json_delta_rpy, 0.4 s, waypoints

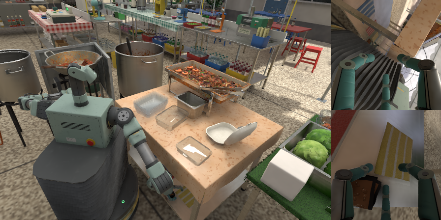R 50 -537 241, 29 -63 -72, -83 -55 15, 66, tips 0 -41 146, 36 20 146, -35 21 147. L 404 129 614, -20 -93 -31, 82 -33 47, 60, tips 0 38 147, 33 -19 146, -33 -19 146. Camera -740 -488 1449, 82 7 -56, 12 -99 5

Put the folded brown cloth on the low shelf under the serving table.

{"right": {"position": {"x": -6.4, "y": -5.9, "z": 17.8}, "rotation": {"roll": 3.3, "pitch": -14.0, "yaw": 4.8}, "thumb": {"thumb_x": 0.0, "thumb_y": 0.2, "thumb_z": 0.0}, "index": {"index_x": 0.3, "index_y": 0.2, "index_z": 0.0}, "middle": {"middle_x": -0.2, "middle_y": 0.2, "middle_z": 0.0}}, "left": {"position": {"x": 0.2, "y": 0.6, "z": 0.1}, "rotation": {"roll": -0.2, "pitch": -0.1, "yaw": -0.5}, "thumb": {"thumb_x": 0.0, "thumb_y": 0.4, "thumb_z": 0.3}, "index": {"index_x": -0.2, "index_y": 0.0, "index_z": 0.0}, "middle": {"middle_x": 0.1, "middle_y": 0.2, "middle_z": 0.0}}}
